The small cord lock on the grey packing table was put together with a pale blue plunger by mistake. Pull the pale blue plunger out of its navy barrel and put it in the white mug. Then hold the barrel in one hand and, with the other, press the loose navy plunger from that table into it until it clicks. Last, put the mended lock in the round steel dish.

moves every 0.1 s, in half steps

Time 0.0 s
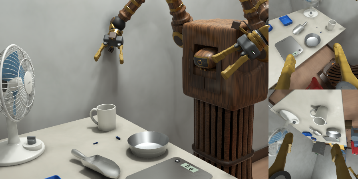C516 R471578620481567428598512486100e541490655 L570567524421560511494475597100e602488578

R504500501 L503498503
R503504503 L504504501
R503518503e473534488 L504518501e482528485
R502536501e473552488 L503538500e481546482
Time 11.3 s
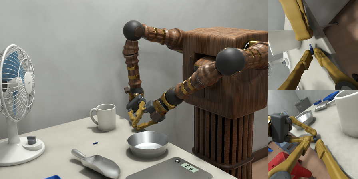C516 R500635590499523403426565516014e504546642 L498640579425564516566573516006e583561525

hold
hold
hold
hold
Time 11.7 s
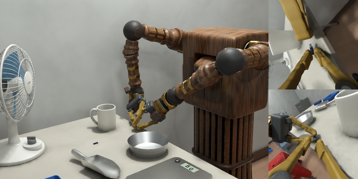C516 R500635590499523403426565516014e504546642 L498640579425564515566573516006e583561525

hold
R499500502
hold
hold
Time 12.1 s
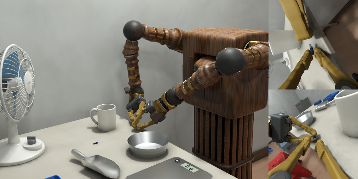C516 R500635590499523403426565516014e504546642 L498640579425564516566573516006e583561525

R500502500
hold
hold
R501502496
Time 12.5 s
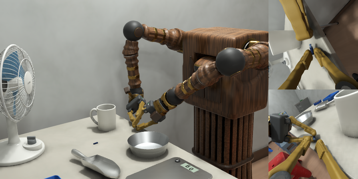C516 R500636590499523403426565516014e503547642 L498640579425564516566573516006e583561525

R501504490499500502500
R500506482
R499508476
R499508473499498502500
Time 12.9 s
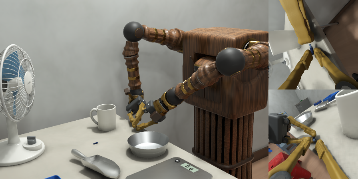C516 R499636588499523403425565516014e504548641 L498640579425564515566573516006e583561525

R499508473
R500508479
R501506483
R501504490
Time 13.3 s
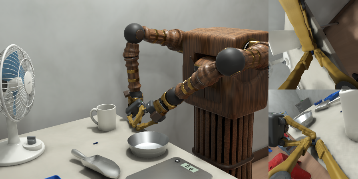C516 R499638584500522403425564515014e504549640 L498640579425564516566573516006e583561525

hold
hold
hold
R500500500500500500487
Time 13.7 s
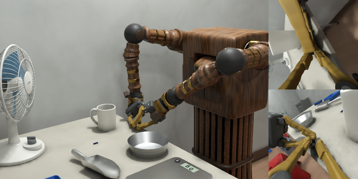C516 R499638583499522403425564515014e505550639 L498640579425564515566573516006e583561525

hold
hold
hold
hold
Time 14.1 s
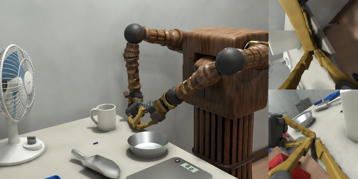C516 R499638583499522403425564515006e505550639 L498640579425564516566573516006e583561525

hold
R502506501
R502512501
R502518501
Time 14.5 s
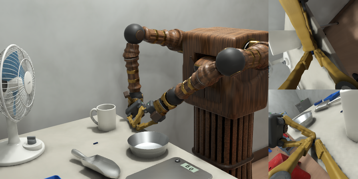C516 R499638583499522402425564515006e504550639 L498640579425564515566573516006e583561525

R502522501
R502520504
R502520510
R503520515
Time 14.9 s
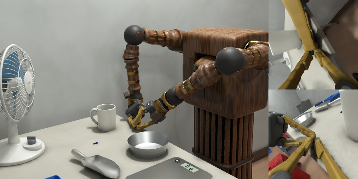C516 R499639583499520402424564514006e504552639 L498640579425564515566574515006e583561526

R502520520
R502520525
R501520530
R503520531
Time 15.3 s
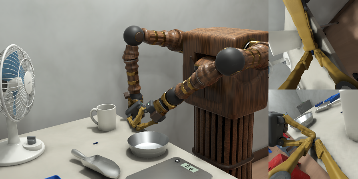C516 R499639583500519402424564513006e503552640 L498640579425564515566574515006e583561526

hold
hold
hold
hold
